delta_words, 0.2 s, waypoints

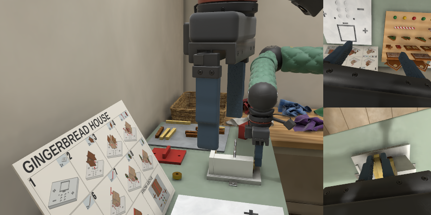R 298 409 879, 0 100 0, -25 0 -97, 19. L 71 106 340, 0 100 0, -43 0 -90, 110. Base. Camera 453, 0 25 97, 100 2 0

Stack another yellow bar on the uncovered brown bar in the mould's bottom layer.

R right 0 cw 1 open 3 L right 0 tipaway 0 B500501501
